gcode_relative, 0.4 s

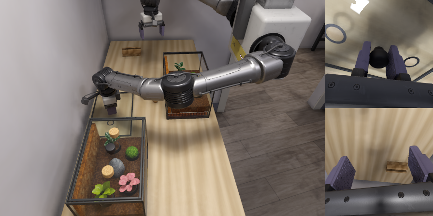R 488 -152 247, 0 0 -100, 94 34 0, 94. L 680 181 46, 0 0 -100, 29 -96 0, 29. Base. Camera 468 895 739, -2 -72 -70, -100 3 0

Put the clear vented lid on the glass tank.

T2 G91 G1 X-17.2 Y-5.6 Z86.7 A0.0 B0.0 C0.0 S0.0
